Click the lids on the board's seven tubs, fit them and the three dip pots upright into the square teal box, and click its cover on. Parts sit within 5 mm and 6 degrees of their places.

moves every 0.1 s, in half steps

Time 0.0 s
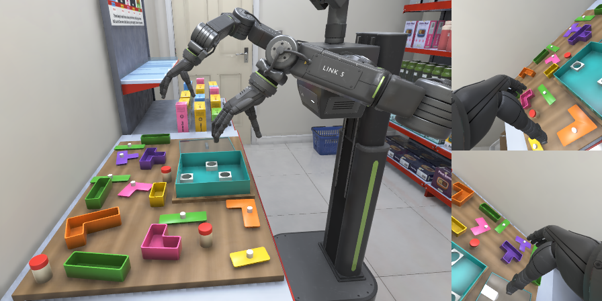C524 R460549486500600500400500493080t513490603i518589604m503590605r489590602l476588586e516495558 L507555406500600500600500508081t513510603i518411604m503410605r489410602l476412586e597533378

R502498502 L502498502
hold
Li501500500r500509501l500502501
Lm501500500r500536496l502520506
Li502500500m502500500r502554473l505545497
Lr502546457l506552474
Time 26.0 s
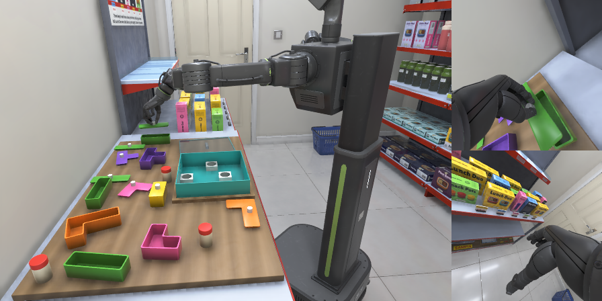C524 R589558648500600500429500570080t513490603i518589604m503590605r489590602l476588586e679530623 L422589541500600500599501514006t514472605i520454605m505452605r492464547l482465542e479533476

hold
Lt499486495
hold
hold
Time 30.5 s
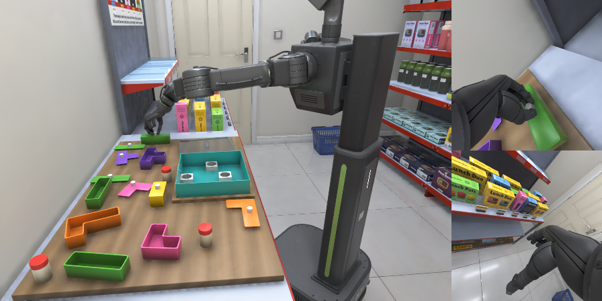C524 R589558649500600500429500570080t513490603i518589604m503590605r489590602l476588586e679530623 L422602543499600499600501505010t513473604i520452605m505449605r492464547l482465542e479538479

L501486496t499506500i500491500m500495500r500501503l500501503
L500474498t499504500i500493500m500498500
L499464496t499505500i500493500m500496500l500501502
L499464492500502500500t500502500r500501505l501501504
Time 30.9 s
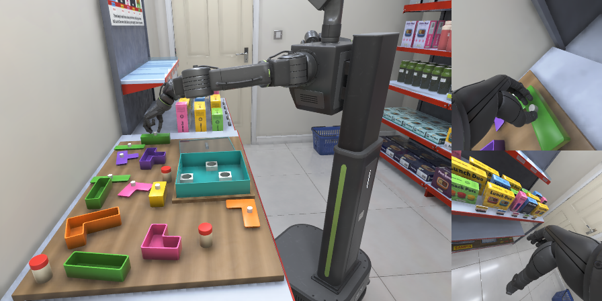C524 R589558648500600500429500570080t513490603i518589604m503590605r489590602l476588586e679530623 L421599543499600499600501505021t513478604i520444605m505445605r492465549l482466545e479537478

L490460478500506500500l500500503e502478479
L478458459500510500500
L463466434502514500500r500500502l500500501
L451480414502518500500r500500502l501501502
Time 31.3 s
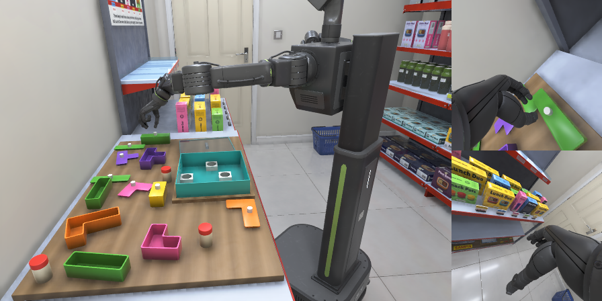C524 R589558648500600500429500570080t513490603i518589604m503590605r489590602l476588586e679530623 L419593539499600499600501501024t513479604i520442605m505442605r492466554l482466548e480534472

L442490399502522500500
L437496392502524500500l500500501
L437498390502524500500l500500501
L437504390500524500500
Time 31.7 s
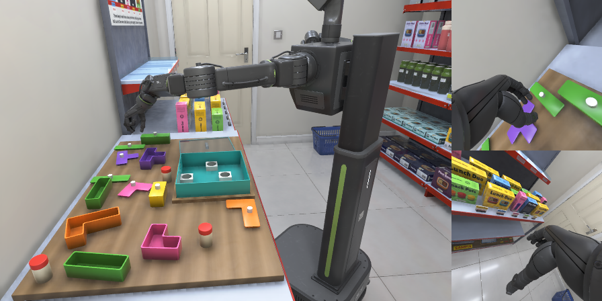C524 R589558648500600500429500570080t513490603i518589604m503590605r489590602l476588586e679530623 L408591520500600500599500487024t513479604i520442605m505442605r492466555l482467550e483534462

L443516401500522500500
L451530414500520502500
L465548435500514502500
L478556457500510502500e498512511
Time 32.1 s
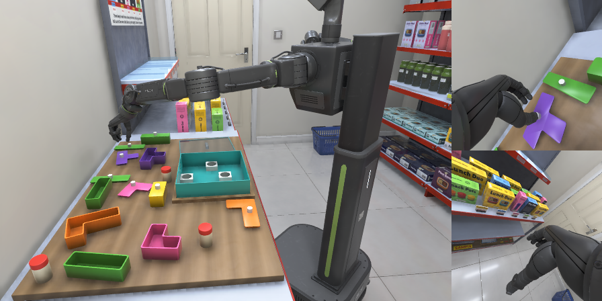C524 R589558648500600500429500570080t513490603i518589604m503590605r489590602l476588586e679530623 L399596505500600500597500475024t513479604i520442605m505442605r492466555l482467550e484536460

L490550478
L496536491
L502520498
L502508500
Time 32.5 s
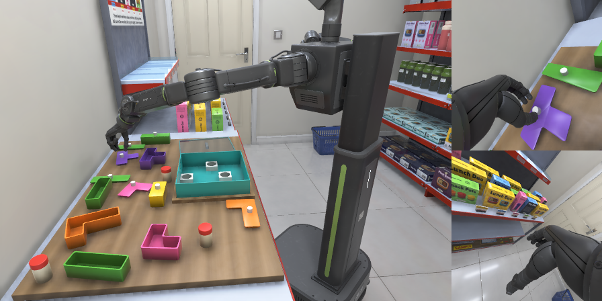C524 R588558648500600500429500570080t513490603i518589604m503590605r489590602l476588586e679530623 L397603502500600500596500473024t513479604i520442605m505442605r492466555l482467550e483538462

hold
hold
hold
L504510497
L504520497500498500500
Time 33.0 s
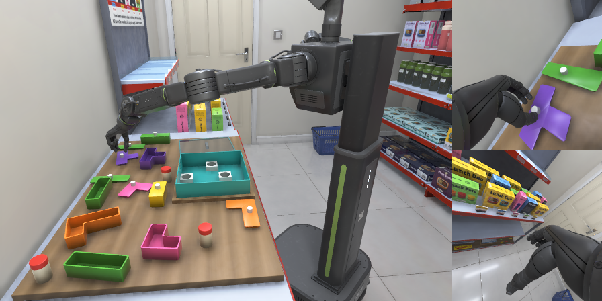C524 R589558648500600500429500570080t513490603i518589604m503590605r489590602l476588586e679530623 L398604502500600500596500473024t513479604i520442605m505442605r492466555l482467550e483538462

L504530497
L502530498
L502522500
hold
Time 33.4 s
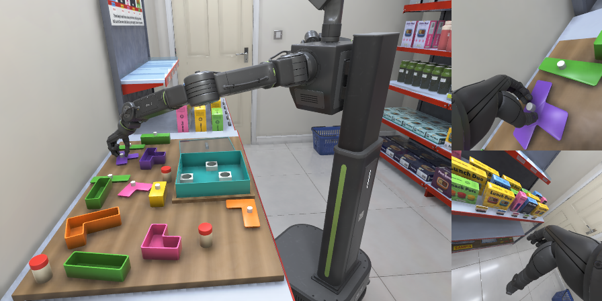C524 R589558648500600500429500570080t513490603i518589604m503590605r489590602l476588586e679530623 L398609502500600500596500474024t513479604i520442605m505442605r492466555l482467550e483540463

hold
Lt500498500i500503500m500503500
Lt500496500i500505500m500505500
hold
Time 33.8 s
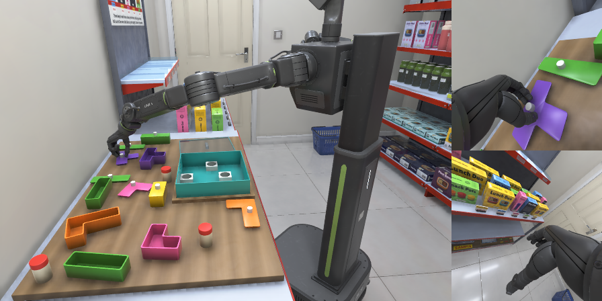C524 R589558648500600500429500570080t513490603i518589604m503590605r489590602l476588586e679530623 L398609502500600500596500474022t513478604i520444605m505445605r492466555l482467550e483540463

Lt500496500i500506500m500505500
Lt500496500i500506500m500505500
Li500506500m500505500
L504502497t500496500i500507499m500505500
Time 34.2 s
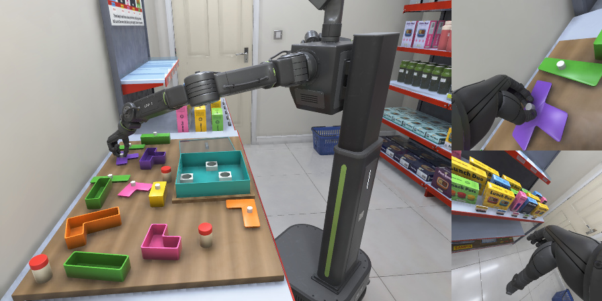C524 R589558648500600500429500570080t513490603i518589604m503590605r489590602l476588586e679530623 L398609502500600500597500474013t513474604i520447606m505450605r492466555l482467550e483540463

Lt500501500i500508499m500501500
Li500508499m500500499
hold
Lt500493498i499502498m500504498l500500499
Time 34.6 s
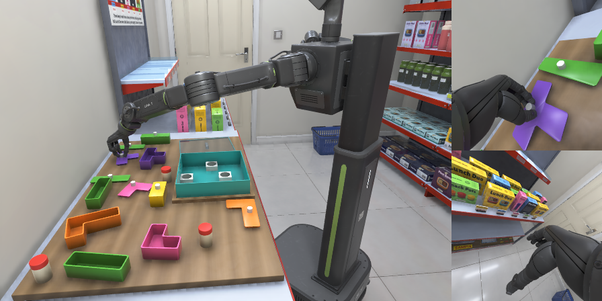C524 R589558648500600500429500570080t513490603i518589604m503590605r489590602l476588586e679530623 L398609502500600500596500474010t513475605i521454606m505450605r492466555l482467550e483540463

Lt501486496i498504497m500507497r500500498l500500498
L504500499t501482495i497507497m500509497
L502488498t501484495i498507497r500500497l501500498
L502470498t501486495i498508497l501500498
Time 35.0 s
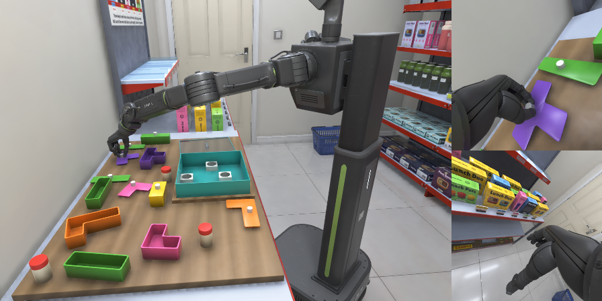C524 R589558648500600500429500570080t513490603i518589604m503590605r489590602l476588586e679530623 L398609502500600500596500474007t513472604i520454605m506451605r492466553l482467548e483540463

L502440500m499509496r500500498
L506414499r500500498l500500498
L519404494498504500500
L541412488500510500500i499507497r500500498l500500498
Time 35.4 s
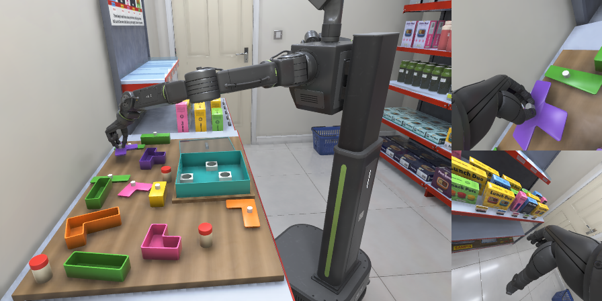C524 R589558648500600500429500570080t513490603i518589604m503590605r489590602l476588586e679530623 L398597502500600500596500473007t513472604i520454605m505452605r492466551l482467546e484536459

L571438479500520500500
L598464469500528500500r500500498l500499498
L613488465500532498500
L618506466500532498500
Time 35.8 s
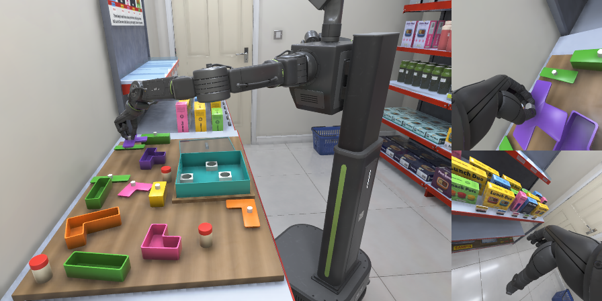C524 R589558648500600500429500570080t513490603i518589604m503590605r489590602l476588586e679530623 L412589498499600499592501461007t513472604i520455605m505452605r492466549l482466544e493533444

L598528471502526498500i498506498r499499499l500499499
L574546480502520498500
L544550488
L523542494
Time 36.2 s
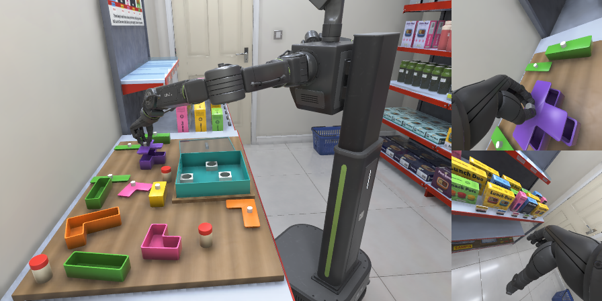C524 R589558648500600500429500570080t513490603i518589604m503590605r489590602l476588586e679530623 L425595494499600500586501450007t513472604i520454605m505452605r491465548l482465543e501531435

L509526496m499509495r500499499
L506510499500502498500
hold
hold
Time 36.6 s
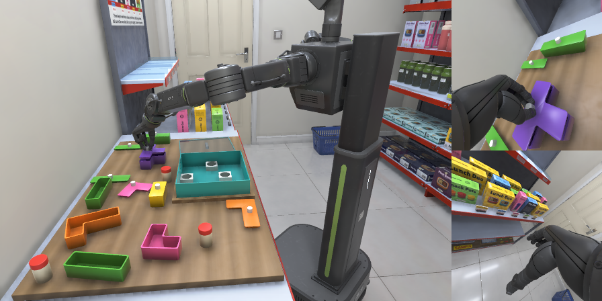C524 R589558648500600500429500570080t513490603i518589604m503590605r489590602l476588586e679530623 L427599493500600500586500449007t513472604i520454605m505452605r491465547l482465543e501532435

hold
hold
L500502500502504502500
L500504500502506502500
L500506500502506502500
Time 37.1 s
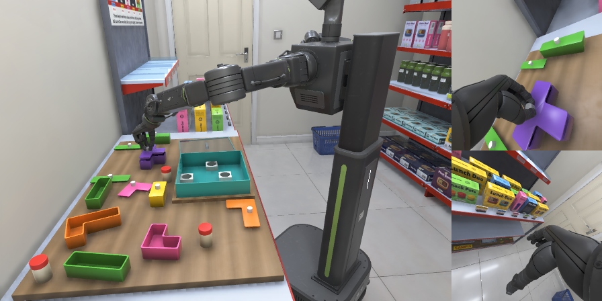C524 R589558648500600500429500570080t513490603i518589604m503590605r489590602l476588586e679530623 L427599494500600500585500447007t513472604i520454605m505452605r491464547l482465543e501532435

L500508500
L502508500
L502510500
L502510500
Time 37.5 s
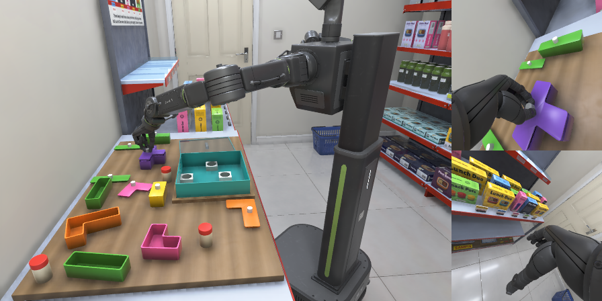C524 R589558648500600500429500570080t513490603i518589604m503590605r489590602l476588586e679530623 L426601494500600501584501446007t513472604i520454605m505452605r491464547l482465543e500532436

L502512498
L502514498
L502514498t500485495i499505498
L502520498
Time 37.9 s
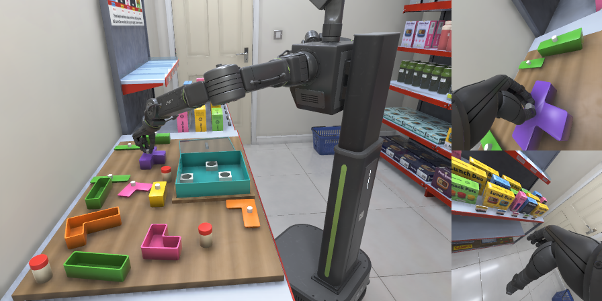C524 R589558648500600500429500570080t513490603i518589604m503590605r489590602l476588586e679530623 L426602494499600501584501446006t513472604i520454605m505452605r491464547l482465543e500532436

L502522498
L502522498t501485495i498506497m500508497
hold
hold
L500510498t501489497i499505499m500506498
